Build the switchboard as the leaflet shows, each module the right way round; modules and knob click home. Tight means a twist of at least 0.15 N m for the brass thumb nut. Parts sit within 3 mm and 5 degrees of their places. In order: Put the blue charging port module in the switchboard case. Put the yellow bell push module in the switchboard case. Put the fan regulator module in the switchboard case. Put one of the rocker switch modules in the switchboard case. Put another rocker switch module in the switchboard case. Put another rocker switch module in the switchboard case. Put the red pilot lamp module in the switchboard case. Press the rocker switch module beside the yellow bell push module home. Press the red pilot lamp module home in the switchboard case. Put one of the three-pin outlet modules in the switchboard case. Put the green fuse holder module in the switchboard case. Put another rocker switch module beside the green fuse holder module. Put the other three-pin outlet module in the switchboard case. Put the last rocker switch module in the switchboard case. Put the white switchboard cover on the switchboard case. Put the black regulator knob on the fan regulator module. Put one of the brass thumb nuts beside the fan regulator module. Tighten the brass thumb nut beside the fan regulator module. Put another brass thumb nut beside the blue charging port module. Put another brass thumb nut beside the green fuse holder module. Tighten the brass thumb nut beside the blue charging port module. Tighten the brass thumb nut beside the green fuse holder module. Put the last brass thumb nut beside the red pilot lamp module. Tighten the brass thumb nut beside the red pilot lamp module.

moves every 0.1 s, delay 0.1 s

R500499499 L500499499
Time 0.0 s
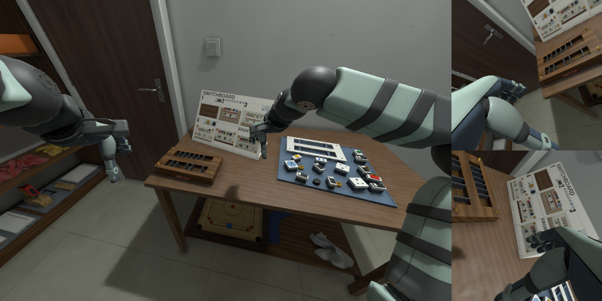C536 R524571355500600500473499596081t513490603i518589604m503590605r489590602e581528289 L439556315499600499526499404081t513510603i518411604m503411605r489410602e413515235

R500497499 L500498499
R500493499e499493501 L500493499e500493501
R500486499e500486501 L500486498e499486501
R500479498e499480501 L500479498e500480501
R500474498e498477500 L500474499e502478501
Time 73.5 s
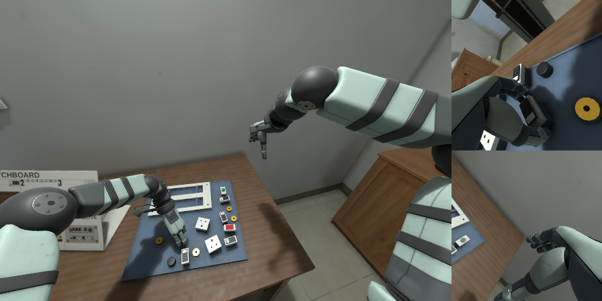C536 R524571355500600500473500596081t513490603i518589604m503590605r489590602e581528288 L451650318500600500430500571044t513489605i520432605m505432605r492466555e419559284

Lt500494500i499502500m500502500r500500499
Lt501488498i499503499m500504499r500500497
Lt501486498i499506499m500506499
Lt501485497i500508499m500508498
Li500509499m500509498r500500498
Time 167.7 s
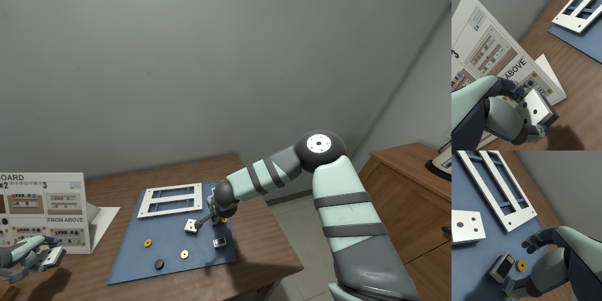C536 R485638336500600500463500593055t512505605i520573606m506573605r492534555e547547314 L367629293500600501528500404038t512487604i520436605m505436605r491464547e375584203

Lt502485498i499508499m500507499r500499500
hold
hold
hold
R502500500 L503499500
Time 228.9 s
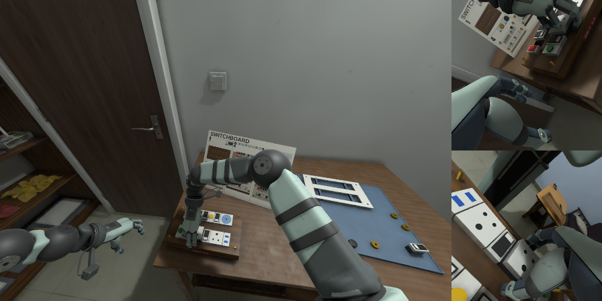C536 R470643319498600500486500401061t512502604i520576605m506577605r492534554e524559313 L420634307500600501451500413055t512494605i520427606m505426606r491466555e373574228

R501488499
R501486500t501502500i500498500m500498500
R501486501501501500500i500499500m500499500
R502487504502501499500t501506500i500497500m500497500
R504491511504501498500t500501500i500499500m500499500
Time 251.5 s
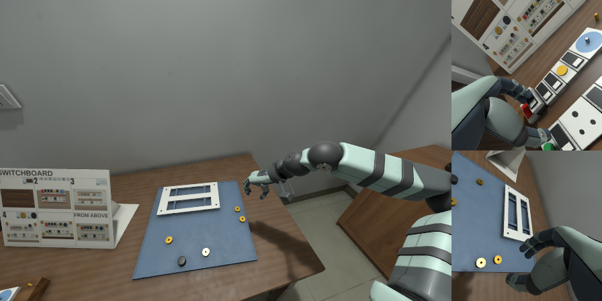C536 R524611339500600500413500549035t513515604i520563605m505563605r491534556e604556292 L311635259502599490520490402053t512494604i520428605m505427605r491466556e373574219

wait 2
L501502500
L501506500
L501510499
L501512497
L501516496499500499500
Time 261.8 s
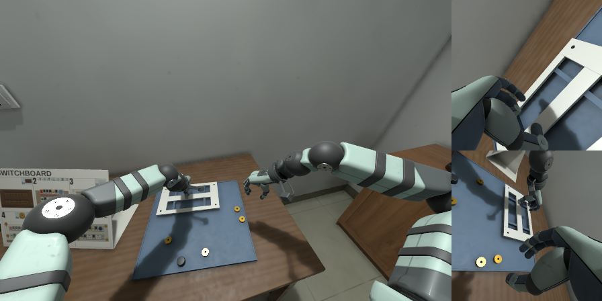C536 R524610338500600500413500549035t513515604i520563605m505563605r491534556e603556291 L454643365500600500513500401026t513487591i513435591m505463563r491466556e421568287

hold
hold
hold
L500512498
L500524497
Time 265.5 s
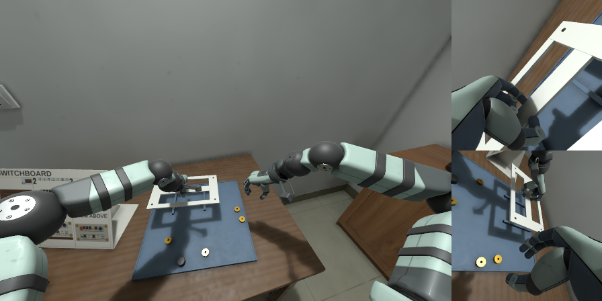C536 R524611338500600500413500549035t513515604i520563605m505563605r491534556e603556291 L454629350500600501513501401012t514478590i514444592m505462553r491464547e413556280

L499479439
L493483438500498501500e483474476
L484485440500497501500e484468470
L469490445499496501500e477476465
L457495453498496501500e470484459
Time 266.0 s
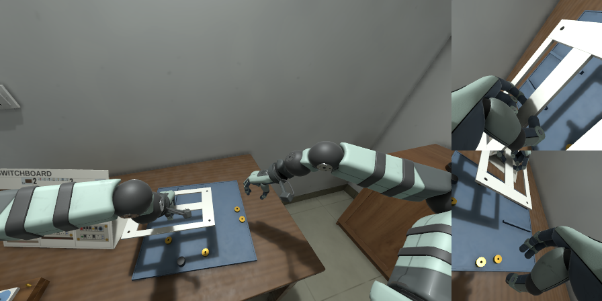C536 R524611338500600500413500549035t513515604i520563605m505563605r491534556e603556291 L448620321497600501518501402012t514478590i514444592m505462553r491464547e403542266

L447500463498495501500e465495456
L442502470499495501500
L441503473499495502500
L442502473499495502500
L442502473499495502500
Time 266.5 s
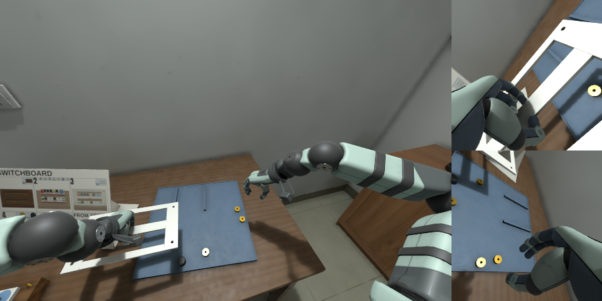C536 R524611338500600500413500549035t513515604i520563605m505563605r491534556e603556291 L419621304495600499527500404012t514478590i514444592m505462553r491464547e383547240

L442503473500496502500
L441504473500497502500
L441504473499498502500
L442505472
L442506472499501501500
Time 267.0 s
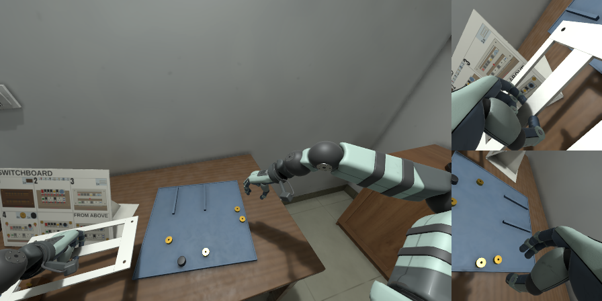C536 R524611338500600500413500549035t513515604i520563605m505563605r491534556e604556292 L388623290492600498531500405012t514478590i514444592m505462553r491464547e373573209

L444507472500502501500e507553460
L443508471500503502500e511538465
L443508470499503502500e511519470
L442507471500504502500e510509476
L443507472500504503500e508505482
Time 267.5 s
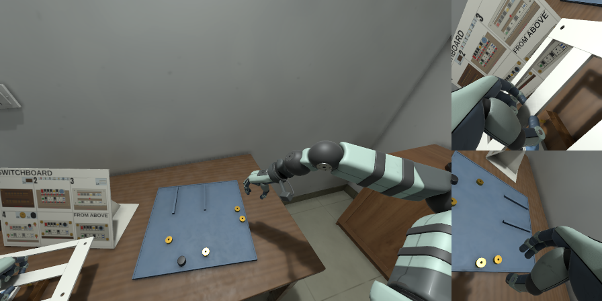C535 R524610339500600500413500549035t513515604i520563605m505563605r491534556e603556292 L358627276491600498526500403012t514478590i514444592m505462553r491464547e378591191

L444507472500503503500
L443509472499503502500
L447511474500504501500
L459517479500503501500
L473521485
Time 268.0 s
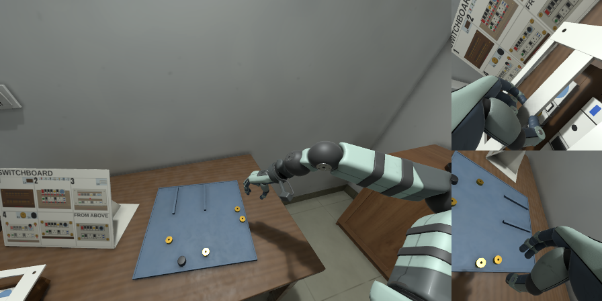C535 R524611339500600500413500549035t513515604i520563605m505563605r491534556e604556292 L330634262489599498520501402012t514478590i514444592m505462553r491464547e379590190

L487514493499501502500
hold
L501498500500500501500
L502498499
L501499499
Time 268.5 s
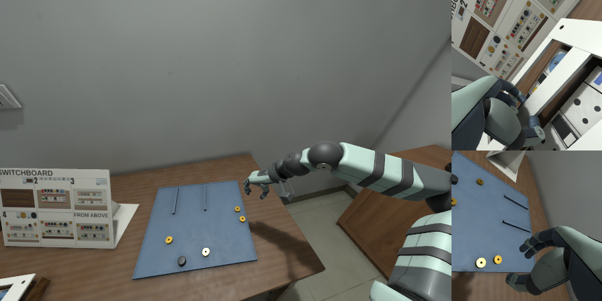C536 R524611339500600500413500549035t513515604i520563605m505563605r491534556e604556292 L327638261488599498520500402012t514478590i514444592m505462553r491464547e379590190

L501502500501499502500
L502504501501499503500
L502504500501499503500
L502502499500500503500
L502501500
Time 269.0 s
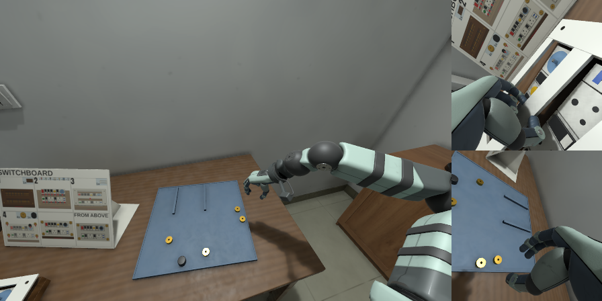C535 R524611339500600500413500549035t513515604i520563605m505563605r491534556e604556292 L327640261484599499521502402012t514478590i514444592m505462553r491464547e380592188

L501500500499500502500
L500500499499500502500
L500499499500500502500
L500498499
L500498499500500501500
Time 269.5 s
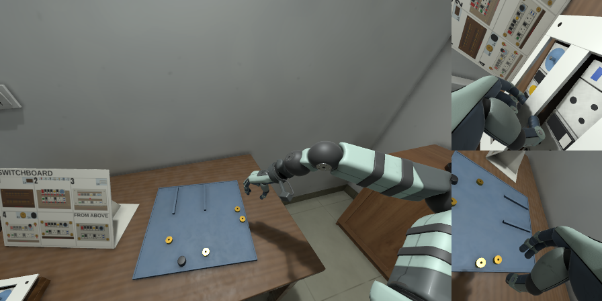C535 R524611339500600500413500549035t513515604i520563605m505563605r491534556e604556292 L326641261481598498521502402012t514478590i514444592m505462553r491464547e381592187

L500498499
L500498499
L500499499
L500500499501500499500
L501501499501500498500
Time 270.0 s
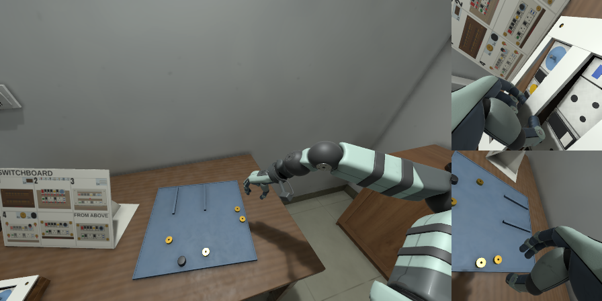C535 R524611339500600500413500549035t513515604i520563605m505563605r491534556e603556292 L326641261481598498520502402012t514478590i514444592m505462553r491464547e380592188

L501502500501500497500
hold
hold
L502498499
hold
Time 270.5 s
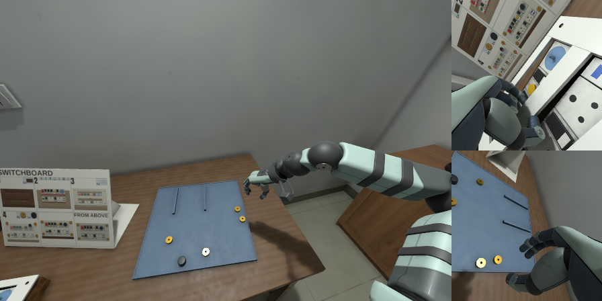C535 R524611339500600500413500549035t513515604i520563605m505563605r491534556e604556292 L326642261484599499520502402012t514478590i514444592m505462553r491464547e380592188

hold
L501500499500500499500
L501502499500500498500
L501503500500500497500
L501502500501500497500t501491497i501509496
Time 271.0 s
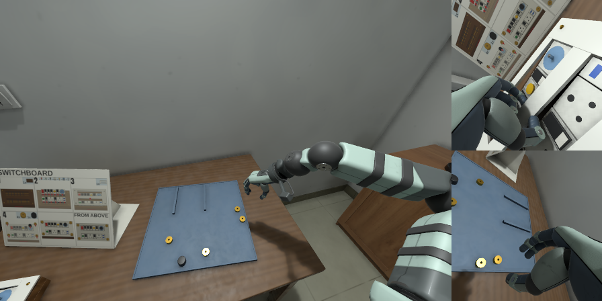C535 R524611339500600500413500549035t513515604i520563605m505563605r491534556e604556292 L326643261486599499521501402012t514478590i514444592m505462553r491464547e380592189

Lt500497499i500503499
Lt500501500i500499500
L501499499
Lt500501500
Lt500501499i500500499
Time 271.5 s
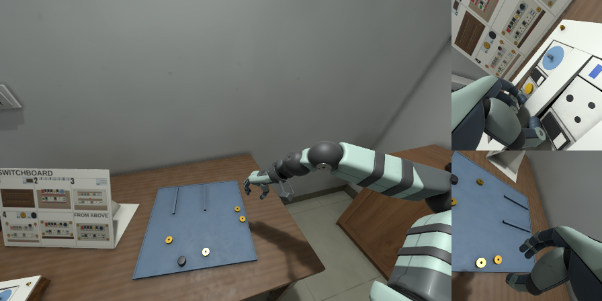C535 R524611339500600500413500549035t513515604i520563605m505563605r491534556e604556292 L326644261488599500521502402014t514479591i514442592m505462553r491464547e380592189

Lt500503500i500497500m500500501r500500501
Lt499505500i499494500m500501504r500501504
Lm500500505r500502505
Lm500500505r500502506
Lt500501500m500500505
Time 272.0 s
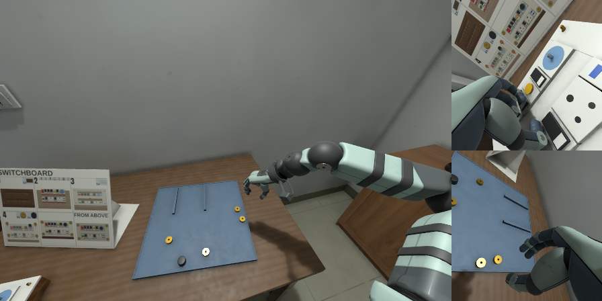C535 R524611339500600500413500549035t513515604i520563605m505563605r491534556e604556292 L326644261488599500521502402022t513484591i513437592m505463558r491466552e380592189

Lm500501504r500500503
Lm500501503
hold
Lm500500501
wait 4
L503498499
hold
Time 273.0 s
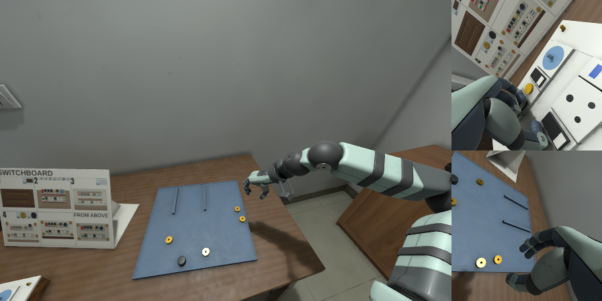C535 R524611339500600500413500549035t513515604i520563605m505563605r491534556e604556292 L326644261488599499521502402022t513484591i513437592m505463562r491466555e380592189

hold
L501499500
hold
L501497500
L501488499
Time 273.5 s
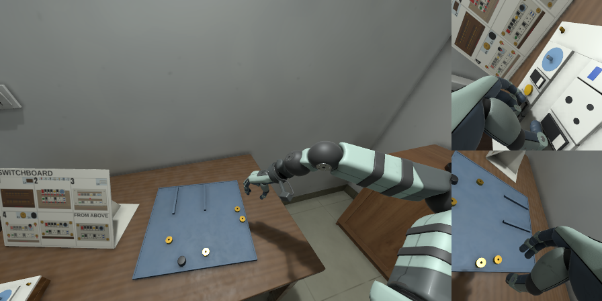C535 R524611339500600500413500549035t513515604i520563605m505563605r491534556e604556292 L326643261488599499521502402022t513484591i513437592m505463562r491466555e380592189

L501480499
L501484499
hold
hold
hold
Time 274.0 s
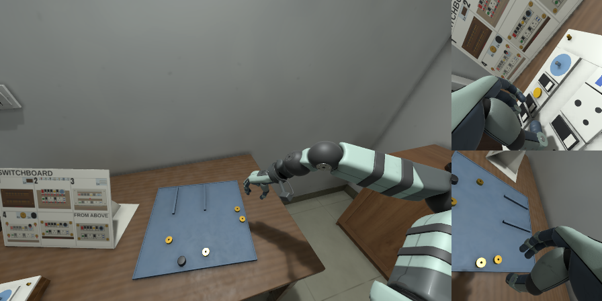C535 R524611339500600500413500549035t513515604i520563605m505563605r491534556e603556292 L326638261488599499521502402022t513484591i513437592m505463562r491466555e379591189

L501491500
L501484500
L501487499
hold
hold
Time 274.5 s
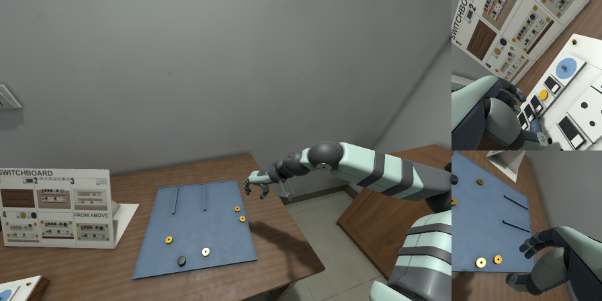C535 R524611339500600500413500549035t513515604i520563605m505563605r491534556e603556292 L326634261488599499521502402022t513484591i513437592m505463562r491466555e379590190

L501499500
hold
Lt500502503i500497504m500500504
Lt500508510i501489511m499496519
Lt501518513i503480513m499477537
Lt501522510i504480508m500456538
Lt500518504i504486502m501452525
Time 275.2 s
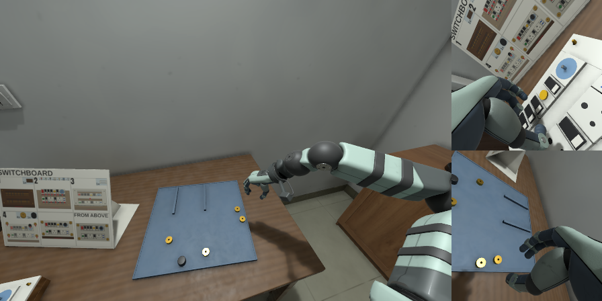C535 R524611339500600500413500549035t513515604i520563605m505563605r491534556e604556292 L326634261488599499521502402045t514496602i515420604m504455590r491466555e379590190

Lt499509500m501468508
Lt498504499i503497500m501483500
hold
hold
L517499504500503500500i501501500m500501500
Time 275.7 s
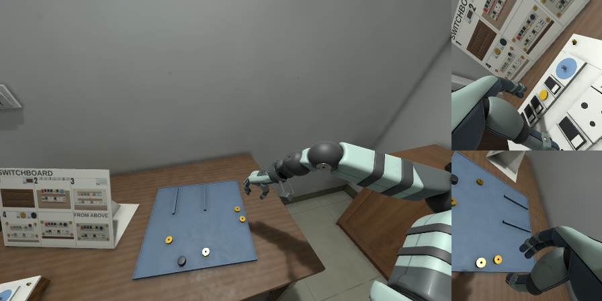C535 R524611339500600500413500549035t513515604i520563605m505563605r491534556e604556292 L326634261488599499521502402081t513510603i519411604m505411605r491466555e379590190

L535499509500507499500t500497501i500503501m500505500
L551498513500511499500t500493501i500506501m500508500
L559498515500514499500t500490501i500508500m500510500
L564498517500515498500t500489500i500508499m500511500e504503493
L566499518500515498500t500489500m500512500e501499497
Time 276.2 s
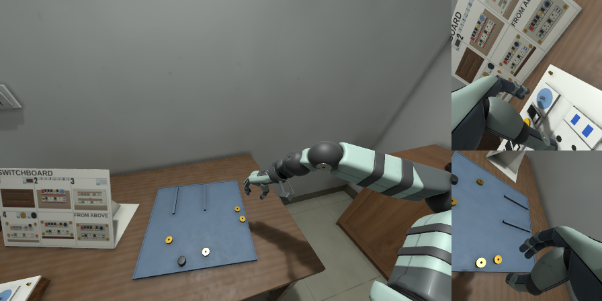C535 R524611339500600500413500549035t513515604i520563605m505563605r491534556e603556292 L348634268489599501503502400069t513502605i519421607m505420605r491466555e382593186

L565499517499514498500t500489500i500505499m500512500
L566499518500515498500t500489500i500507500m500507500
L564499518500515498500t500495500i500510500m500505500
L564499517500515498500t500496500i500505500m500503500
L564499517499514498500t500497500i500505500m500503500
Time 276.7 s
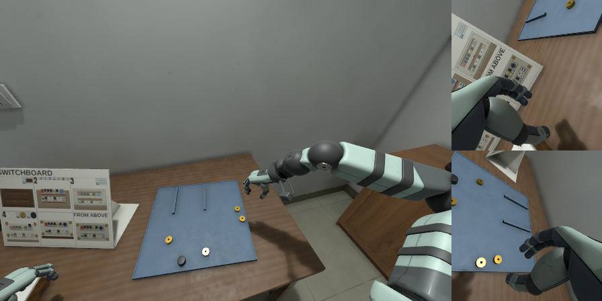C535 R524610339500600500413500549035t513515604i520563605m505563605r491534556e603556292 L382633277493600502477501403044t513489605i519432605m505433605r491466555e379590189

L564499518499514498500i500501500
L565499518499515498500t501490499i500505500m500505499r500500499
L564499517500515498500t500501500i501500500m500501500r500500501
L564499517500515498500t500501500i500501500m500499500
L565499518499515498500r500500501
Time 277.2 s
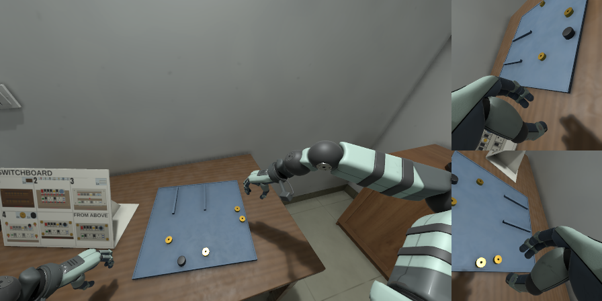C536 R524610339500600500413500549035t513515604i520563605m505563605r491534556e603556292 L416633287496600502452500412034t513483604i520435605m505437605r491466555e373577209

L565499518499515498500m500499500
L565500518499514498500
L564501518499514498500
L562504517499514499500
L546515512500511499500
